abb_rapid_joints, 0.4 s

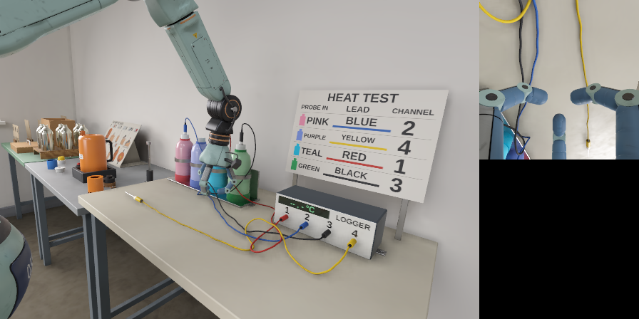R joints -5 39 96 6 42 -150, 490 66 95, -9 7 -99, -87 48 11, 33, tips 0 -25 133, 21 12 132, -21 12 132. Torso joints 282. Base. Camera 97 -516 345, 63 75 -20, 77 -64 6
MoveAbsJ [-5.2,39.3,96.1,5.5,42.0,-150.1], vmax, fine, tool0;
g_MoveTo 33.3;
Set_thumb [0.0,-24.8,132.5];
Set_index [21.3,12.0,132.2];
Set_middle [-21.2,12.4,132.4];
Set_torso [282.1];
Set_base [0.0,0.0,0.0];

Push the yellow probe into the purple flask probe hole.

MoveAbsJ [-19.3,38.4,100.0,-0.2,39.4,-146.5], vmax, fine, tool0;
Set_thumb [0.0,-25.0,133.4];
Set_index [21.8,12.2,132.2];
Set_middle [-22.2,12.2,132.6];
Set_base [0.1,0.0,0.0];
